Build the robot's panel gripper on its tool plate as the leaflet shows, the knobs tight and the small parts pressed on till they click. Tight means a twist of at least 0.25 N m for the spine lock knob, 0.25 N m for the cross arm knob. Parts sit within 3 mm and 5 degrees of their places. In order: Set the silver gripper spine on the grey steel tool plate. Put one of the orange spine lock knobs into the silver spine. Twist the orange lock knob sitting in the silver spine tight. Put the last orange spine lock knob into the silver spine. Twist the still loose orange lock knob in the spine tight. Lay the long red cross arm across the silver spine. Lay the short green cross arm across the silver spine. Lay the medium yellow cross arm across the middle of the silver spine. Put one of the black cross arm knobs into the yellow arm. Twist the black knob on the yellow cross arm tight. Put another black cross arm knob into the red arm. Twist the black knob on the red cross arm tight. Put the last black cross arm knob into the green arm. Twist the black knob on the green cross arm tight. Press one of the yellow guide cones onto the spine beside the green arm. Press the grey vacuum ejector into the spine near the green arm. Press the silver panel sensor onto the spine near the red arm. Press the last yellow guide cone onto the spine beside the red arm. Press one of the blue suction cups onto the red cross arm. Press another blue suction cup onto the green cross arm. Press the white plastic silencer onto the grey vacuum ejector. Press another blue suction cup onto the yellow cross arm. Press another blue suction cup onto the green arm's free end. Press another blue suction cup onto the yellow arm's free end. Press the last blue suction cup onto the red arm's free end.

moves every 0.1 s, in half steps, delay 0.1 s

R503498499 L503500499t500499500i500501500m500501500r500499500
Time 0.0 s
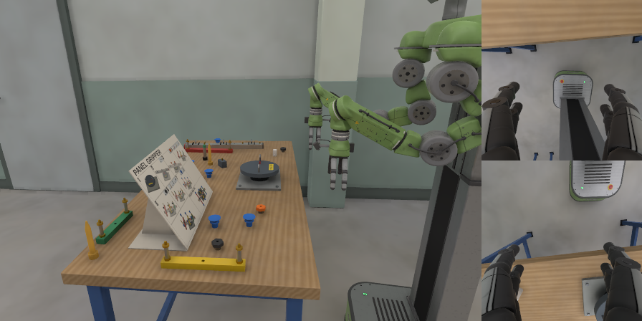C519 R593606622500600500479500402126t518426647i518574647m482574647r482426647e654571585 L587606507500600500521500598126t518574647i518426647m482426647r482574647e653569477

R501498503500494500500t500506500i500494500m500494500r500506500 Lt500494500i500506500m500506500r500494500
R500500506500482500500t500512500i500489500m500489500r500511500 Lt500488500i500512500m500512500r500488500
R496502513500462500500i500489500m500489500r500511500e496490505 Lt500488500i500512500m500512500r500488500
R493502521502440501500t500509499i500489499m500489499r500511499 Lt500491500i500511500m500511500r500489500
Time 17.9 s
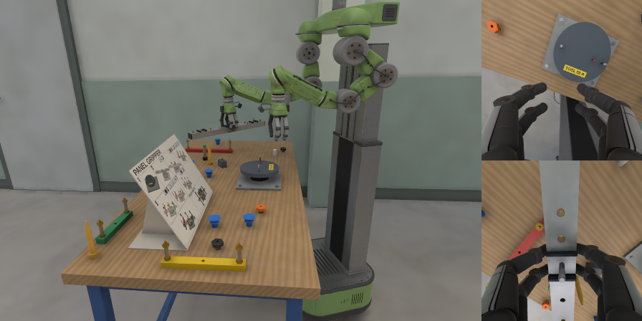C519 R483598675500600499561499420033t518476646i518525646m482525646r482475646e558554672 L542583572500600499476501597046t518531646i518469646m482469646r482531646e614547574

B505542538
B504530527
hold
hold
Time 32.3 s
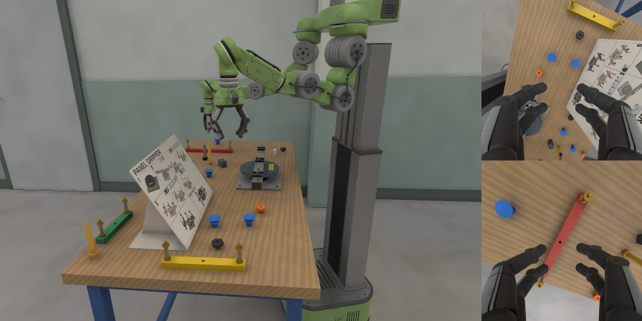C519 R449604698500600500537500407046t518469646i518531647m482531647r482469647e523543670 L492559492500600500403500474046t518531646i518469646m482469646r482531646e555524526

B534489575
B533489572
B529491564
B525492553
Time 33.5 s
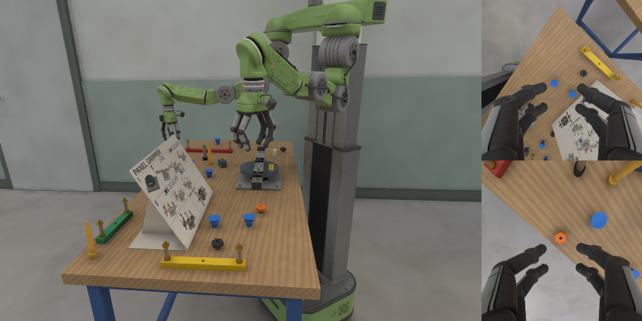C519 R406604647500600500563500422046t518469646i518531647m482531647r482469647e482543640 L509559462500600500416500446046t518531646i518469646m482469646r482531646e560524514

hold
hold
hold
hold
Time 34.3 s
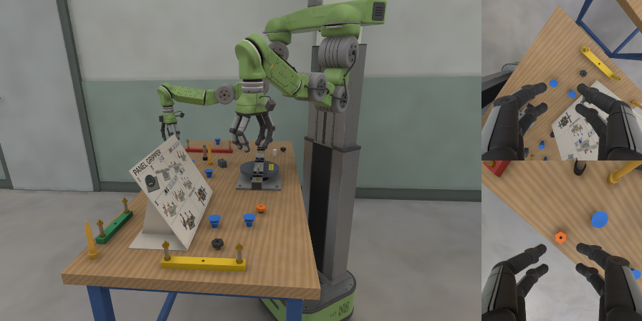C519 R405605646500600500563500422046t518469646i518531647m482531647r482469647e482544640 L509560462500600500416500446046t518531646i518469646m482469646r482531646e560525514

R503550499e498546499 L503550499e497550497
R502552501e498548499 L504552499e499554497
R504550501e498548499 L504550501e499552497
R504538501e498544499 L504542501e497544497
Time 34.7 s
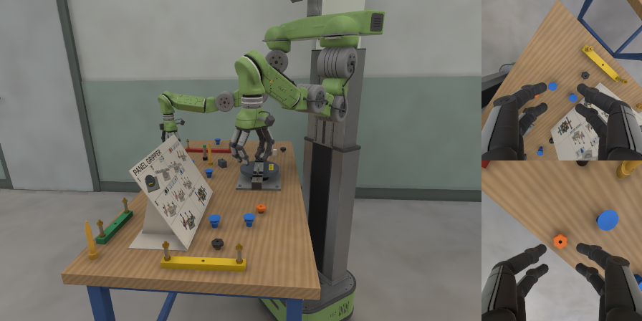C519 R405616646500600500563500422046t518469646i518531647m482531647r482469647e482553640 L508571462500600500416500446046t518531646i518469646m482469646r482531646e560534514

R504524499e498534499 L504524501e497528497
L504508499
hold
hold
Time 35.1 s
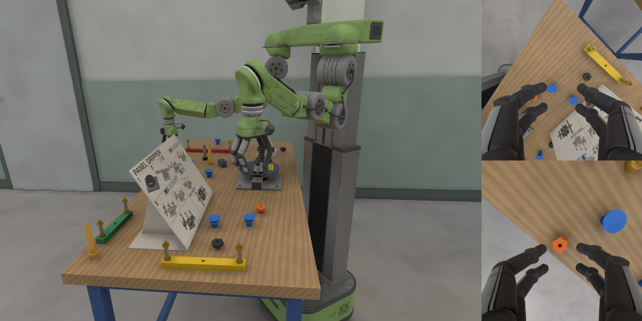C519 R405620646500600500563500422046t518469646i518531647m482531647r482469647e483560640 L508575462500600500416500446046t518531646i518469646m482469646r482531646e560540514

hold
R502498501
R502504501 L502500501
R503518503500502500500
R505538506
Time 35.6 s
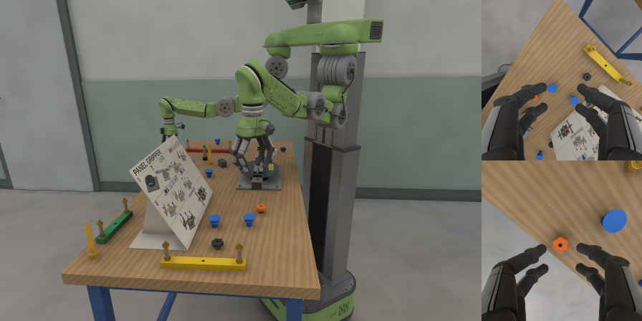C519 R405620646500600500563500422046t518469646i518531647m482531647r482469647e482560640 L509575462500600500416500446046t518531646i518469646m482469646r482531646e559540514

R504556508500502500500
R505560506
R503546503499502502500
R504526501
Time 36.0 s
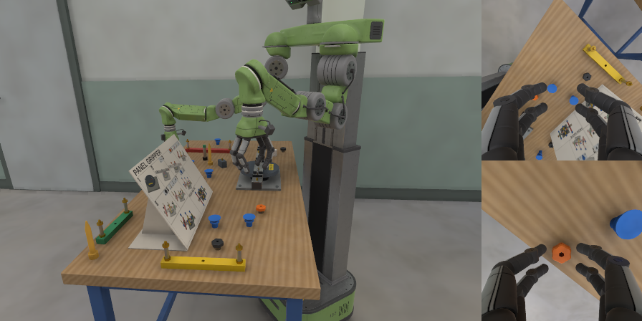C519 R406631647501600500562499422046t518469646i518531647m482531647r482469647e482563640 L508575462500600500416500446046t518531646i518469646m482469646r482531646e559540514

R503510499
hold
hold
hold
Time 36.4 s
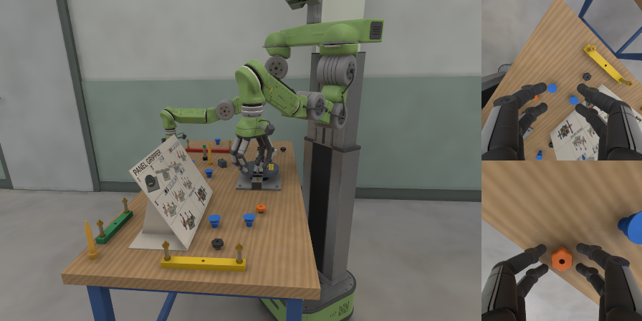C519 R406635647500600500562500421046t518469646i518531647m482531647r482469647e482564640 L508575462500600500416500446046t518531646i518469646m482469646r482531646e559540514

R504500501502500501500i500499500m500499500r500501500
R504502499t500506499i500491498m500491498r500509498
R504502499t500502500i500498500m500497500r500503500
Rt500507500i500494500m500493500r500507500
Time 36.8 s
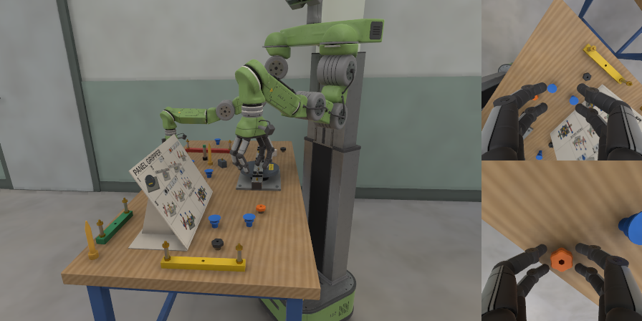C519 R406635647500600500562500421037t518473646i518526646m482526646r482474646e483564640 L508575462500600500416500446046t518531646i518469646m482469646r482531646e559540514

Rt500510501i500491501m500491501r500509501
Rt500511500i500489500m500488500r500511500
Ri500493499m500494499r500506499
Rt500512495i500482493m500481493r500519493
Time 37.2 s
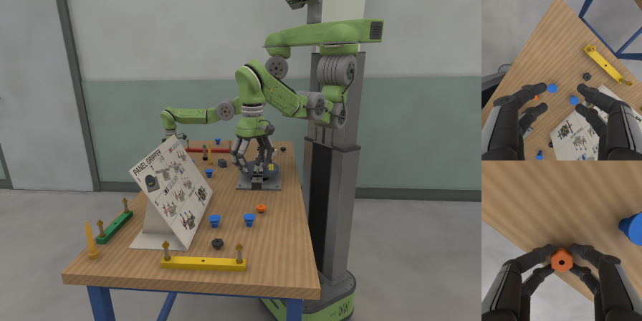C519 R406635647500600500562500421020t518482647i518518646m482518647r482482647e483564640 L508575462500600500416500446046t518531646i518469646m482469646r482531646e559540514

Rt500521490i500470485m500469484r500531484
Rt500526486i500464479m500463478r500537478
Rm500466480r500534480
Rt499523488i500466481m500469483r500533481
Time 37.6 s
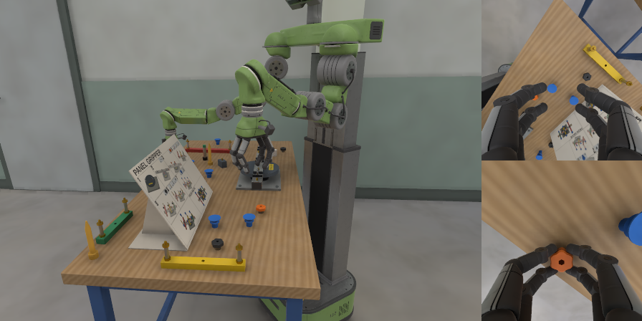C519 R406635647500600500562500421013t519486645i518515645m482512644r482486645e483564640 L508575462500600500416500446046t518531646i518469646m482469646r482531646e559540514

Ri500467482m500470483
Ri500468482
R502496501t499519491i500471485m500473486r500529485
R502484501t499514494i500478490m500480491r500522490
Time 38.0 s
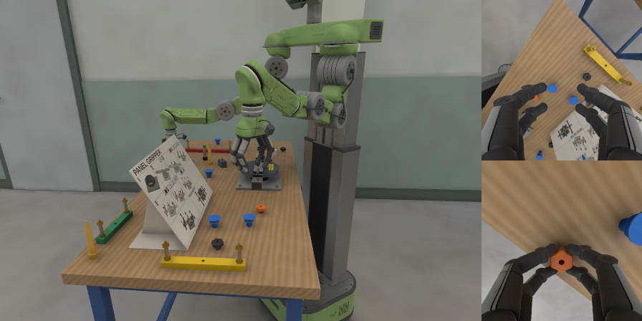C519 R406635647500600500562500421013t519486645i518515645m482513645r482486645e483564640 L508575462500600500416500446046t518531646i518469646m482469646r482531646e559540514

R503470499
R508454494500494500500
R515444486500486500500
R530442465498466499500t499516493i501477489m501478490r501524489
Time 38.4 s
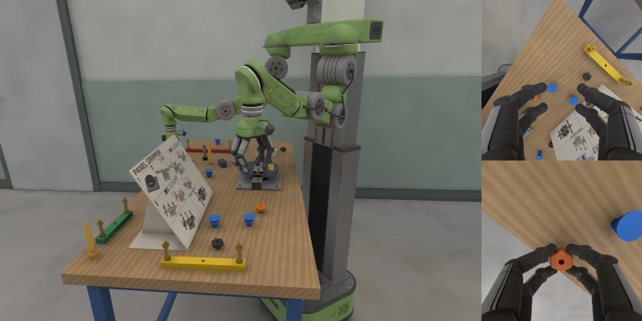C519 R406629647500600500564501423014t519485645i518515645m482513645r482486645e483564640 L508575462500600500416500446046t518531646i518469646m482469646r482531646e559540514

R543446442501448498500t499518492i501474487m501476488r501527487
R557454426501432498500t499520490i501471484m501473485r501529484
R562462417501422498500t499521489i501470483m501472484r501531483
R564470415501418498500i501470484m501472485
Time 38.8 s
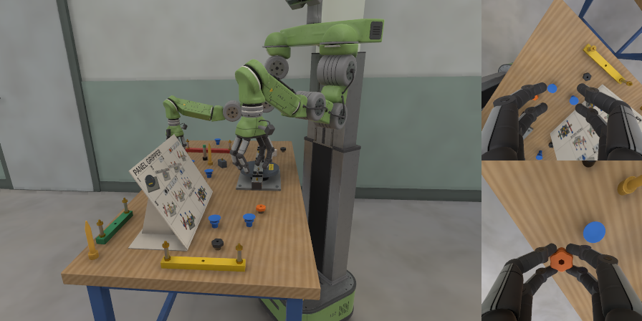C519 R417618633499600500591501459013t519485645i518515645m482513645r482486645e494565634 L509575462500600500416500446046t518531646i518469646m482469646r482531646e559540514

R565474413501418498500t499520490i501470484m501472485r501530483
R565478413499418497500
R565480413499416497500
R565482413501416498500
